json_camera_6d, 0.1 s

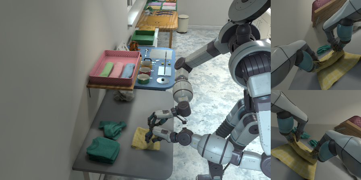R 110 249 1572, -55 72 42, -83 -42 -37, 0, tips 21 46 154, 31 61 155, 6 61 154. L 94 319 1474, -51 58 63, 78 62 6, 0, tips 20 -48 154, 31 -64 155, 6 -63 154. Base. Camera 1892, -1 -83 -56
{"right": {"position": [0.110, 0.249, 1.572], "rotation": [0.086, 0.555, -0.828, -0.830, -0.420, -0.368], "gripper": 0.000, "thumb": [0.021, 0.046, 0.154], "index": [0.031, 0.061, 0.155], "middle": [0.006, 0.061, 0.154]}, "left": {"position": [0.094, 0.319, 1.474], "rotation": [0.357, -0.522, 0.775, 0.781, 0.622, 0.059], "gripper": 0.000, "thumb": [0.020, -0.048, 0.154], "index": [0.031, -0.064, 0.155], "middle": [0.006, -0.063, 0.154]}, "base": [0.000, 0.000, 0.000]}

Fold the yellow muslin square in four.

{"right": {"position": [0.117, 0.255, 1.578], "rotation": [0.085, 0.558, -0.825, -0.824, -0.426, -0.374], "gripper": 0.000, "thumb": [0.025, 0.082, 0.139], "index": [0.028, 0.039, 0.145], "middle": [0.007, 0.053, 0.149]}, "left": {"position": [0.100, 0.328, 1.477], "rotation": [0.355, -0.519, 0.778, 0.775, 0.629, 0.066], "gripper": 0.000, "thumb": [0.025, -0.081, 0.139], "index": [0.028, -0.039, 0.144], "middle": [0.006, -0.054, 0.149]}, "base": [0.000, 0.000, 0.000]}
